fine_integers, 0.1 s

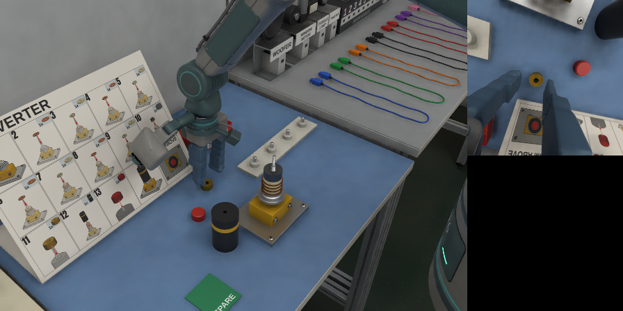R 665 -77 41, 3 6 -100, 32 95 7, 42. Base. Camera 334 632 748, 26 -73 -64, -94 -34 1
66546,-7696,4054,5062,30804,1032,4243,0,0,0

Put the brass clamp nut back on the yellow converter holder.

66510,-7681,3422,5079,30795,1027,4243,24,-13,0
